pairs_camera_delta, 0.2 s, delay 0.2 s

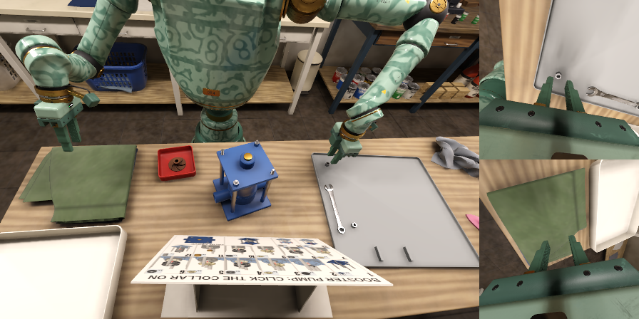R -451 -46 595, -15 82 56, 14 57 -81, 38. L 331 -9 785, -7 58 81, 10 81 -57, 24. Base. Camera 660, 8 -59 -81

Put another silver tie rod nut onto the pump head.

L: position x=-4 y=+22 z=+32
